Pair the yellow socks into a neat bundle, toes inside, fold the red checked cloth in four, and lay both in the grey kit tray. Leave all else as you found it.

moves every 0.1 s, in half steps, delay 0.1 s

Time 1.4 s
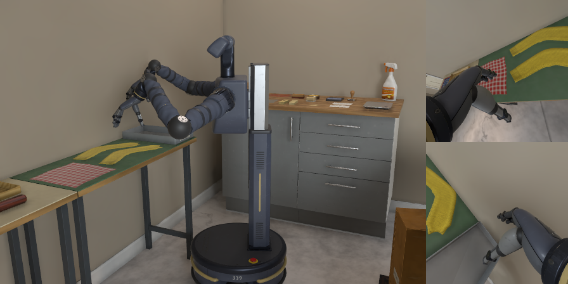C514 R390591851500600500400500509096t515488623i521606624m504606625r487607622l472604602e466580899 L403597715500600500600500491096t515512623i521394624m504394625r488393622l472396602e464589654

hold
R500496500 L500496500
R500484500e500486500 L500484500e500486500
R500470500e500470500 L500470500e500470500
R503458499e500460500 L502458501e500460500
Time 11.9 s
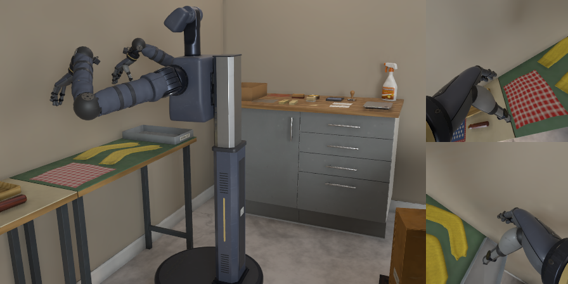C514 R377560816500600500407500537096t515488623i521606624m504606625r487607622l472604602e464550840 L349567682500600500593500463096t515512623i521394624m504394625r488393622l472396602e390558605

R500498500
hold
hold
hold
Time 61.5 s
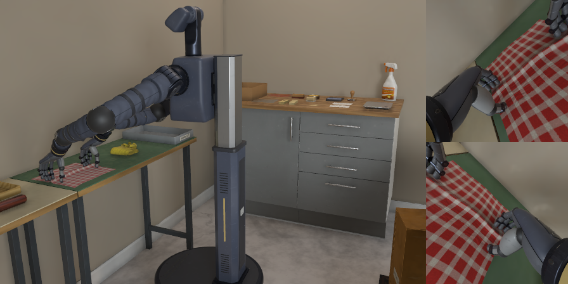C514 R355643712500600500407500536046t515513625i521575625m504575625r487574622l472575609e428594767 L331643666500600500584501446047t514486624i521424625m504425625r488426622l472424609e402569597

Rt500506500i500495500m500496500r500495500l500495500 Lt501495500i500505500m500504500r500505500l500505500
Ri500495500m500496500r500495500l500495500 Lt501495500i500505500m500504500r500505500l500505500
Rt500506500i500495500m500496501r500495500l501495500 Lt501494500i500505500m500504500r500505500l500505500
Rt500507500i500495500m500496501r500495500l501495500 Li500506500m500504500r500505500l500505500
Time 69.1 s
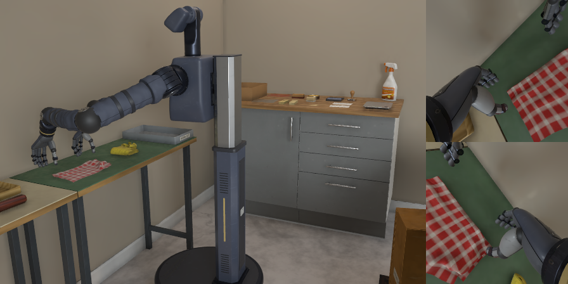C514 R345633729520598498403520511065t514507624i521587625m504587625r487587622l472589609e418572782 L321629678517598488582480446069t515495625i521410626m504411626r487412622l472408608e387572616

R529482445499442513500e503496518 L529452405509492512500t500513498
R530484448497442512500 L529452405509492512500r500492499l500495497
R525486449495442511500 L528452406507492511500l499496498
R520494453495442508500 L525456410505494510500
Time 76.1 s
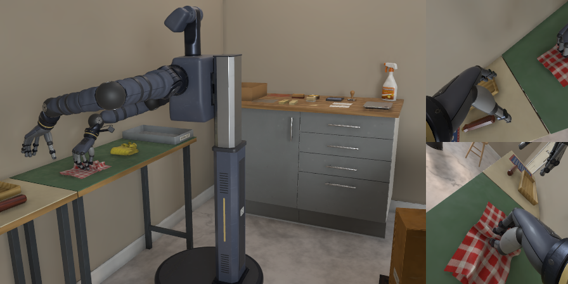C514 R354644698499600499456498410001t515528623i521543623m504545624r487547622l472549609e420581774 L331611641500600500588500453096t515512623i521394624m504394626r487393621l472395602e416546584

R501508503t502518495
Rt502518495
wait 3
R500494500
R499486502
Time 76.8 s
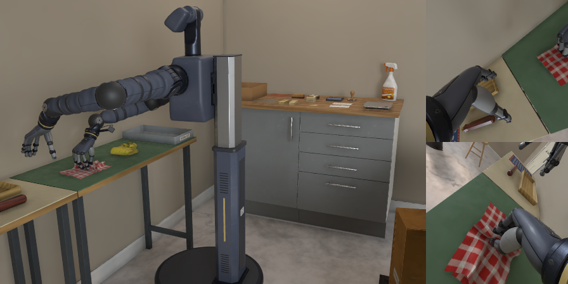C514 R354643699499600499456498410000t515529623i521544623m503545624r487547622l472549609e420581774 L331611641500600500588500453096t515512623i521394624m504394626r487393621l472395602e416546584

R499466502501500498500
R502444504
R504428509502504501500
R507420519503508499500 L502500501
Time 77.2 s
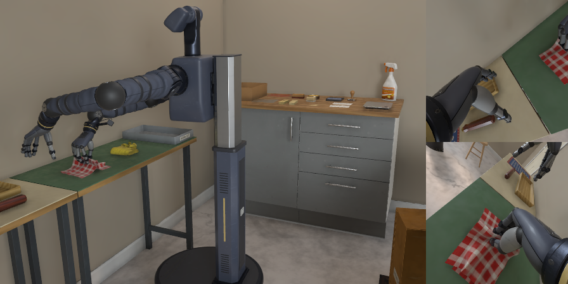C514 R354634699500600499456499410000t515529623i521544623m503545625r487547622l472549609e419577776 L331611641500600500588499453096t515512623i521394624m504394626r487393621l472395602e416547584

R513414532501514498500t502518495e495452553
R519412542498518499500e501448567
R522412551500522500500e509452572
R525418558501526498500e515454571
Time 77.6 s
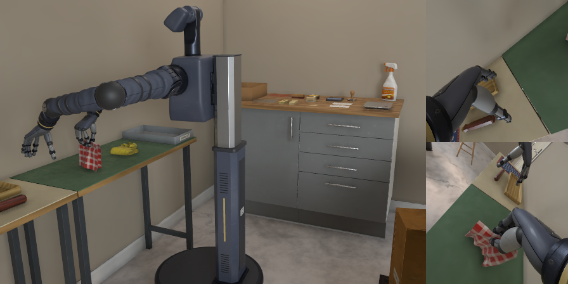C514 R357615707500600500446500416000t515530624i521544624m503546625r487547622l472549609e419567788 L331611641500600500588499453096t515512623i521394624m504394626r487393621l472395602e416546584

R531434571501528498500
R538454587500530500500
R545474601500532500500
R552488610499534497500
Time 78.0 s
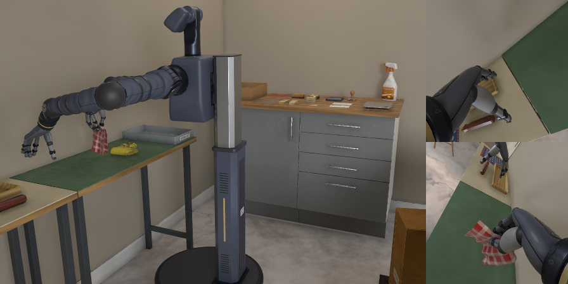C514 R365602724499600500428499430000t515530624i521544624m503546625r487547622l472549609e425560805 L331611641500600500588499453096t515512623i521394624m504394626r487393621l472395602e416547584

R554494614499534497500
R554496614501536498500
R554496614501536498500e590490579
R553496615501536498500e593488570
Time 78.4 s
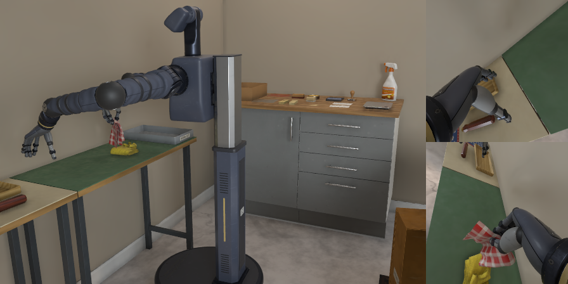C514 R377601748500600500412500452000t515530624i521544624m503546625r487547622l472549609e441559825 L331611641500600500588499453096t515512623i521394624m504394626r487393621l472395602e416547584

R553496615501534498500e598488561
R553498615501534498500e606488557
R553498615500536500500e610484547
R555496612501536498500
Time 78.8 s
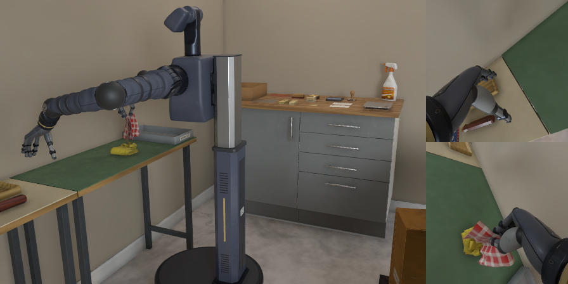C514 R389600774500600500403500477000t515530624i521544624m503546625r487547622l472549609e464556839 L331611641500600500588499453096t515512623i521394624m504394626r487393621l472395602e416547584

R558498611501536498500
R559502610501536498500
R561504611500536500500
R562506609500538500500
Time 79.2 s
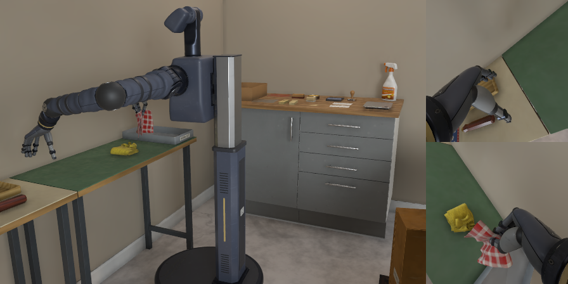C514 R402600798500600500400500505000t515530624i521544624m503545625r487547622l472549609e489553845 L331611641500600500588499453096t515512623i521394624m504394626r487393621l472395602e416547584

R563506610501538498500
R563506607501536498500
R560508604501534498500
R556512596500530500500
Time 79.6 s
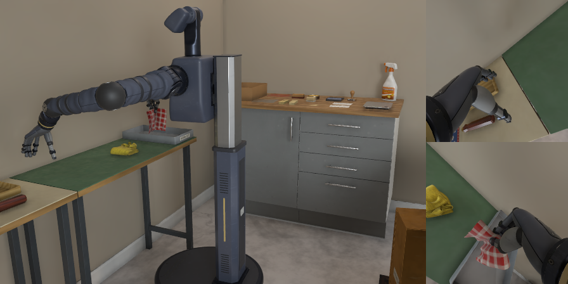C514 R416601822500600500405500532000t515531624i521545624m503545625r487547622l472549609e513548843 L331611641500600500588499453096t515512623i521394624m504394626r487393621l472395602e416547584

R550518583500522500500
R543524567501512498500
R535526550503506499500
R526524535
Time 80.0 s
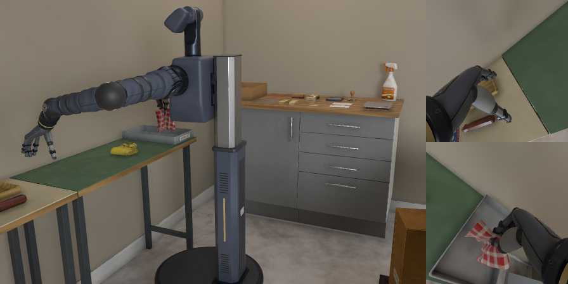C514 R427605839501600500411501546000t515531624i521545624m503545625r487547622l472549609e527543839 L331611641500600500588499453096t515512623i521394624m504394626r487393621l472395602e416547584

R515516521500500500500
R507510511
R504504505
R502500501
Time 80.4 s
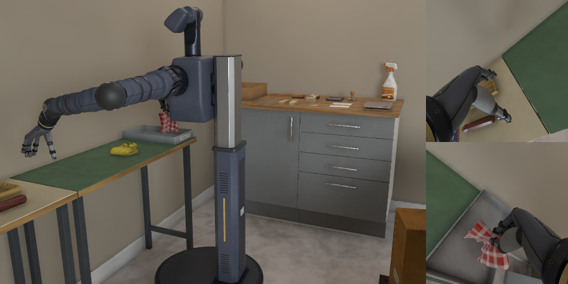C514 R430609843500600500411500546000t515531624i521545624m503545625r487547622l472549609e530542837 L331611641500600500588499453096t515512623i521394624m504394626r487393621l472395602e416547584

hold
hold
hold
hold
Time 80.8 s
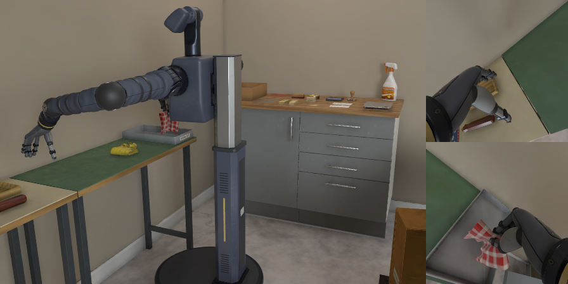C514 R430609843500600500411500546000t515531624i521545624m503545625r487547622l472549609e530542837 L331611641500600500588499453096t515512623i521394624m504394626r487393621l472395602e416547584

hold
R500508500
R498520499498500499500
R492536502498500496500
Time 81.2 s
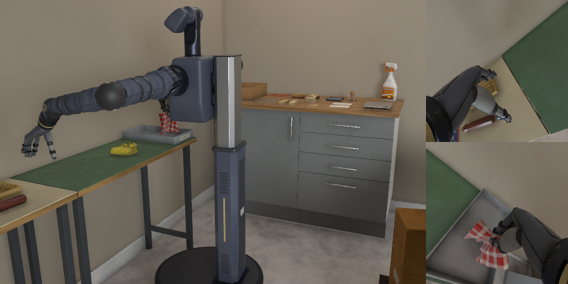C514 R430610843501600500411500546000t515531624i521545624m503545625r487547622l472549609e530542837 L331611641500600500588499453096t515512623i521394624m504394626r487393621l472395602e416547584

R481548507495500492500
R469556516494500487500
R458558521492500483500
R452556524491500480500e418536522
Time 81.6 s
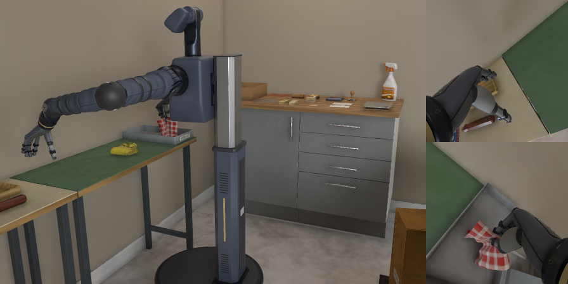C514 R425621846508600496411509546000t515531624i521545624m503545625r487547622l472549609e522546840 L331611641500600500588500453096t515512623i521394624m504394626r487393621l472395602e416547584

R447550528491500480500e411530518
R443546528491500480500
R443544528490500482500
R444540526493500484500
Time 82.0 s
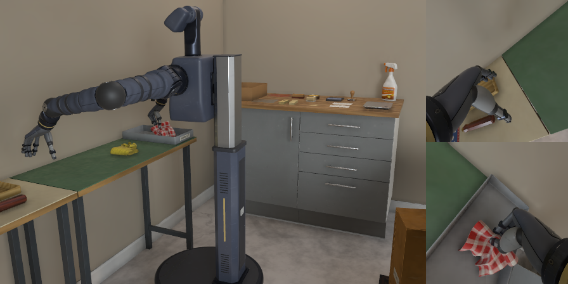C514 R414632851523597488414526544000t515531624i521545624m503545625r487547622l472549609e503553844 L331611641500600500588500453096t515512623i521394624m504394626r487393621l472395602e416546584

R447536528496500488500
R451528526496500491500
R455522524497502493500
R465516518
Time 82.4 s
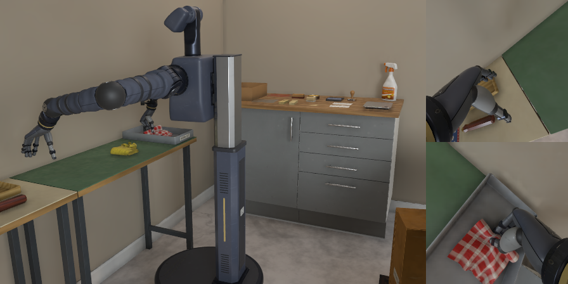C514 R403639857532593483417536543000t515531624i521545624m503545625r487547622l472549609e485560843 L331611641500600499588499453096t515512623i521394624m504394626r487393621l472395602e416546584

R475510513501500498500
R489504507
R495500504
hold
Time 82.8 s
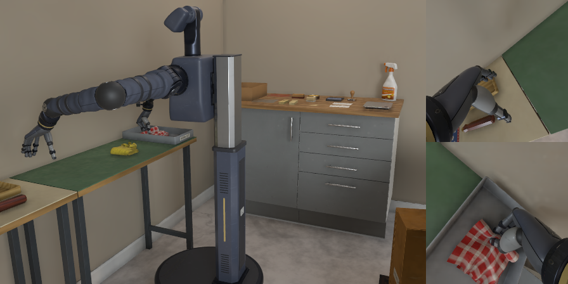C514 R398641860533593483418538543000t515531624i521545624m503545625r487547622l472549609e477562842 L331611641500600500588499453096t515512623i521394624m504394626r487393621l472395602e416546584

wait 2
R500500500t501515495i499494497m501499498r500502500l500502500
R499500502t500507498i500506501m500509500r500508500l499507501
R496498502t500497500i500518503m500518501r499518500l498519501
R493496503t500493501i500521502m500522502r500522501l500517500
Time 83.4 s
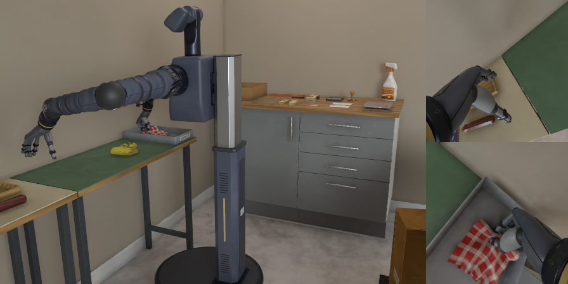C514 R398641860533593483418537543001t515533623i521548625m504550624r487552622l472554610e477563842 L331611641500600500588499453096t515512623i521394624m504394626r487393621l472395602e416546584

R491496504t500491502i500519500m500515501r500514500
R491496504t500495501i500510499l501507499
R492496505i500504499
R492496505
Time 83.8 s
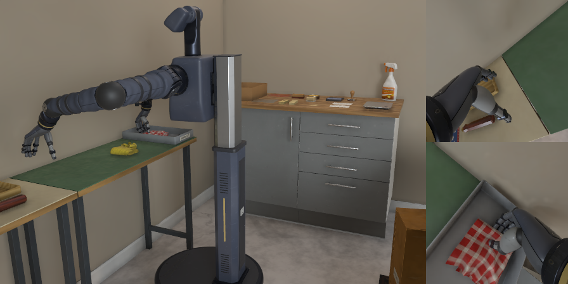C514 R396640861533593483418537543029t515525625i521569625m504569626r487570622l472570609e475563841 L331611641500600500588499453096t515512623i521394624m504394626r487393621l472395602e416546584

R490490505501500506500l501501500
R488482504504500509500
R491468506510500518500
R492452505515500526500t500496500i500504501m500505500r500504500l500504500
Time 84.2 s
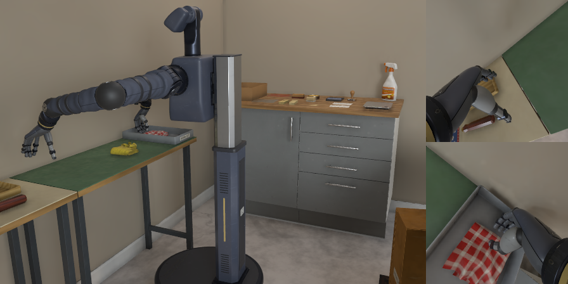C514 R393637862529595485416532544030t515524625i521570625m504569626r487570622l473572609e475562841 L331611641500600500588499453096t515512623i521394624m504394626r487393621l472395602e416546584

R502438497514500530500t500488500i500512501m500513500r500512500l500510500
R508432484515500533500t500480500i500519500m500519500r501515500l500519499
R510438461512502526500t500475500i500524500m500524500r500521500l500522496
R507450436508504517500t500475498i500524498m500525499r500523500l500519493e542478505
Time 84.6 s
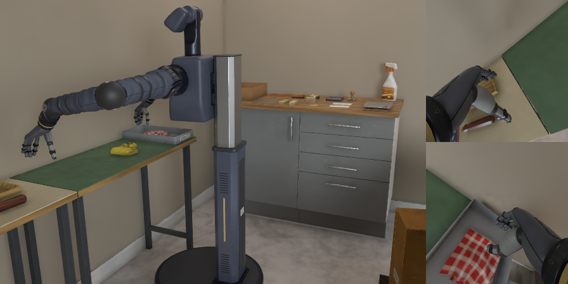C514 R393624860506600497412507546061t515509625i521586626m504585626r488583622l472588609e489558844 L331611642500600500588499453096t515512623i521394624m504394626r487393621l472395602e416546584

R501468411504506509500
R496480394501508503500r500510499l499507496
R494488385500508500500r500505499
R493488383500508500500
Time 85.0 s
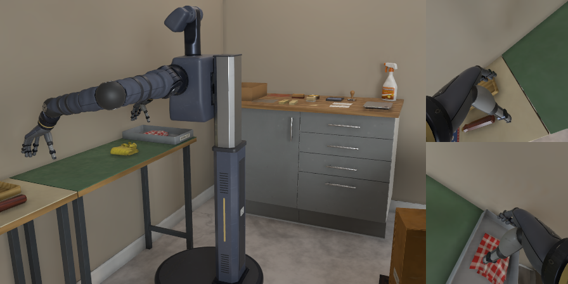C514 R393617840500600500414500551096t515489623i521605624m504606625r487604622l473601604e493555845 L331611641500600500588499453096t515512623i521394624m504394626r487393621l472395602e416546584

R493490383498510499500e449514494
R492492384498510499500e435512490
R489498389500508500500
R486504390501508498500
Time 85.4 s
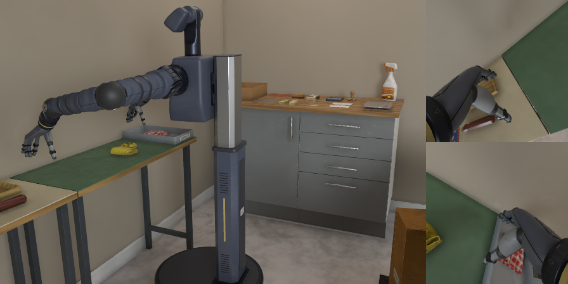C514 R391615814500600500418499557096t515488623i521605624m504606625r487606621l472602604e482558843 L331611641500600500588499453096t515512623i521394624m504394626r487393621l472395602e416547584

R485506392499508497500
R484508393498508499500e409528460
R483512395500508500500e409528453
R483514398500508500500e413530446
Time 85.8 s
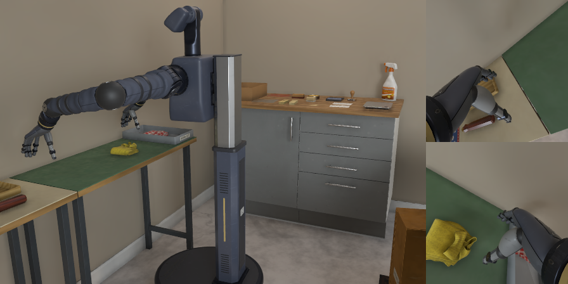C514 R387617791500600500422500562096t515488623i521605624m504606625r487606621l472602604e464565837 L331611641500600499588499453096t515512623i521394624m504394626r487393621l472395602e416546584

R487522412498506499500e428530446
R489530430500504500500e445528452
R495540452500502500500e467528463
R496540469e483524475
